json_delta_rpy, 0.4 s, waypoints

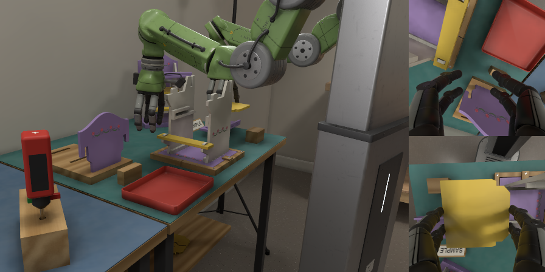R 421 -96 930, -15 -5 -99, -28 96 0, 116, tips 18 -67 147, 18 65 147, -18 65 147, -18 -66 147. L 374 254 924, 7 1 -100, -64 76 -3, 54, tips 18 35 146, 18 -35 146, -18 -35 146, -18 35 147. Base. Camera -410 803 1179, 69 -67 -29, -69 -73 5

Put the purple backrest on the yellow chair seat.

{"right": {"position": {"x": -1.5, "y": 31.8, "z": 2.0}, "rotation": {"roll": 0.4, "pitch": 0.0, "yaw": 0.0}, "grip": 0.80, "thumb": {"thumb_x": 0.0, "thumb_y": 13.6, "thumb_z": 2.4}, "index": {"index_x": 0.0, "index_y": -21.1, "index_z": 3.2}, "middle": {"middle_x": 0.0, "middle_y": -21.2, "middle_z": 3.3}, "ring": {"ring_x": 0.0, "ring_y": 22.5, "ring_z": 3.6}}, "left": {"position": {"x": 20.2, "y": 28.3, "z": 24.1}, "rotation": {"roll": 1.8, "pitch": -1.8, "yaw": 16.6}, "thumb": {"thumb_x": 0.0, "thumb_y": -0.1, "thumb_z": 0.0}, "index": {"index_x": 0.0, "index_y": -0.7, "index_z": 0.0}, "middle": {"middle_x": 0.0, "middle_y": -0.3, "middle_z": 0.0}, "ring": {"ring_x": 0.0, "ring_y": 0.5, "ring_z": 0.0}}, "base": {"forward": -0.1, "left": 0.0, "turn_left": 0.0}}
